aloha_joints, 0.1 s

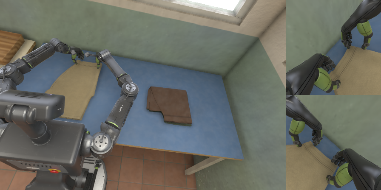R joints 91 20 -87 61 -103 54 -148, 679 -62 56, 0 14 -99, 96 27 4, 43, tips 15 18 124, 21 75 125, 4 76 126, -12 76 122, -28 78 109. L joints 86 19 -77 55 80 -57 12, 684 73 53, -2 -13 -99, -91 42 -3, 41, tips 15 -19 124, 21 -75 125, 4 -75 125, -12 -76 122, -27 -78 109. Torso joints 270. Base. Camera -197 -277 983, 58 -11 -81, 6 -98 18
[1.498, 0.333, -1.346, 0.955, 1.392, -1.000, 0.210, 0.43, 0.015, -0.019, 0.124, 0.021, -0.075, 0.125, 0.004, -0.075, 0.125, -0.012, -0.076, 0.122, -0.027, -0.078, 0.109, 1.580, 0.348, -1.525, 1.063, -1.802, 0.947, -2.588, 0.44, 0.015, 0.018, 0.124, 0.021, 0.075, 0.125, 0.004, 0.076, 0.126, -0.012, 0.076, 0.122, -0.028, 0.078, 0.109, 0.270, 0.000, 0.000, 0.000]

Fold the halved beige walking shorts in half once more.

[1.498, 0.333, -1.354, 0.969, 1.374, -0.998, 0.249, 0.43, 0.015, -0.018, 0.124, 0.021, -0.075, 0.125, 0.004, -0.075, 0.125, -0.012, -0.075, 0.122, -0.027, -0.078, 0.109, 1.576, 0.320, -1.526, 1.007, -1.800, 0.943, -2.600, 0.44, 0.015, 0.018, 0.124, 0.021, 0.075, 0.125, 0.005, 0.075, 0.125, -0.012, 0.076, 0.122, -0.028, 0.078, 0.109, 0.270, 0.000, 0.000, 0.000]
